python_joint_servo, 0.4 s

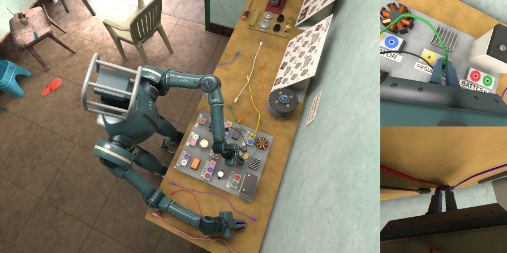R joints 43 17 -7 67 43 -59 152, 710 -254 17, 75 35 -57, -41 91 1, 9. L joints 105 8 -119 80 72 -62 91, 609 32 48, 57 9 -81, 17 -99 1, 10. Torso joints 330. Base. Camera 556 -267 1231, -22 30 -93, 91 39 -9
right.servo_j([0.756, 0.297, -0.124, 1.161, 0.743, -1.028, 2.660])
right.gripper.move(0.009)
left.servo_j([1.827, 0.141, -2.078, 1.389, 1.257, -1.075, 1.581])
left.gripper.move(0.010)
torso.move(0.330)
base.move(0.000, 0.000, 0.000)

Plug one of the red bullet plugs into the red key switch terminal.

right.servo_j([0.796, 0.321, -0.159, 1.181, 0.766, -1.093, 2.578])
right.gripper.move(0.000)
left.servo_j([1.832, 0.148, -2.079, 1.414, 1.250, -1.082, 1.597])
left.gripper.move(0.025)
torso.move(0.329)
